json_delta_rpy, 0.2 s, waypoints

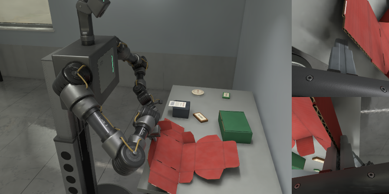R 369 -30 124, 17 50 -85, -98 0 -20, 3. L 375 234 37, 62 -32 -72, 30 -75 60, 0. Base. Camera 566 -1096 935, -19 87 -46, 98 21 -2

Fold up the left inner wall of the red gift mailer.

{"right": {"position": {"x": -14.3, "y": 1.4, "z": -19.6}, "rotation": {"roll": 0.6, "pitch": -7.2, "yaw": 0.0}, "grip": 0.00}, "left": {"position": {"x": 26.0, "y": 9.3, "z": 22.5}, "rotation": {"roll": -9.3, "pitch": 5.4, "yaw": -3.1}}}
